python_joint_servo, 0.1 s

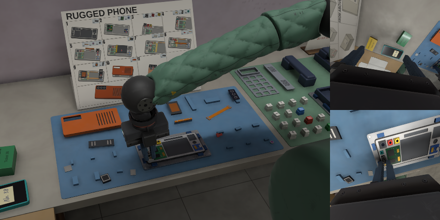R joints 109 30 -113 117 -81 78 -88, 641 -41 788, -2 -12 -99, -17 -98 12, 9. L joints 109 59 -94 96 -80 101 -143, 783 424 997, 0 0 -100, 0 -100 0, 110. Torso joints 465. Camera 34 266 1506, 67 -38 -64, -47 -88 4
right.servo_j([1.901, 0.523, -1.975, 2.042, -1.420, 1.355, -1.536])
right.gripper.move(0.009)
left.servo_j([1.899, 1.035, -1.640, 1.676, -1.388, 1.759, -2.489])
left.gripper.move(0.110)
torso.move(0.465)

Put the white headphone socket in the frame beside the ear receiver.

right.servo_j([1.901, 0.523, -1.976, 2.041, -1.419, 1.356, -1.537])
